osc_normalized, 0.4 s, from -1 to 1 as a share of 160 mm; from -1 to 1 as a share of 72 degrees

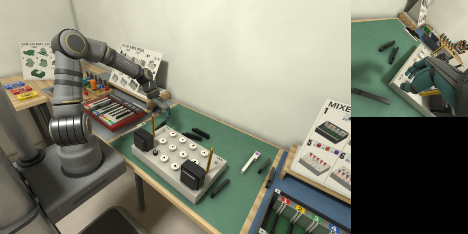R 454 -43 115, 10 5 -99, -2 -100 -5, 22, tips 13 22 104, 18 56 106, 3 56 106. Base. Camera -87 -539 610, 65 51 -56, 64 -77 5

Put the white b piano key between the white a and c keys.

[0.157, -0.751, -0.002, -0.011, -0.021, -0.008, 0.45, 0.000, 0.000, 0.000, 0.000, 0.000, 0.000, 0.000, 0.000, 0.000, 0.000, 0.000, 0.000]
